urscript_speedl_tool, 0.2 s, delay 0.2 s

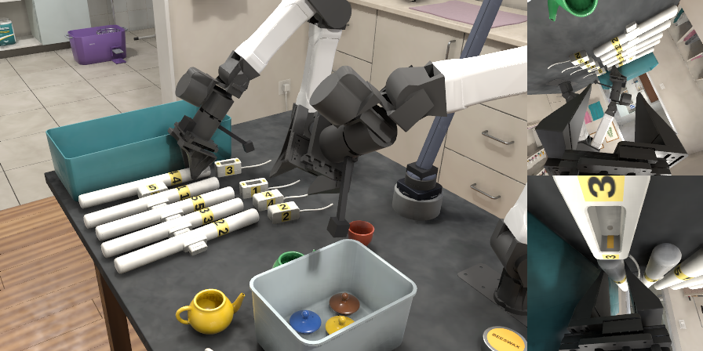R -164 607 1107, -55 81 -21, 50 12 -86, 29. L 49 438 765, -53 57 63, -82 -54 -21, 75. Camera 629, 0 49 87, 100 0 0

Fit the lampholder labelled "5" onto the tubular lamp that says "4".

speedl(in_tool([0.001, 0.001, 0.002, 0.00, 0.00, 0.00]), a=5) # right
rq_move(123) # right
speedl(in_tool([0.000, 0.000, 0.000, 0.00, 0.00, 0.00]), a=5) # left
rq_move(2) # left
